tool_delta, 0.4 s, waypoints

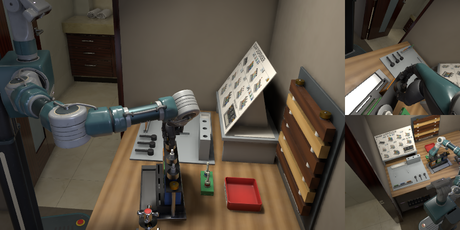R 5 593 905, 0 100 1, -26 -1 96, 31, tips 15 27 124, 24 73 125, 6 74 125, -10 40 66, -21 39 59. Base. Camera 750, 1 47 88, 100 -2 0

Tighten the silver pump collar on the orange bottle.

R500500501501500559481t502521494i499488498m500488497r500500496l501501495 B500500500
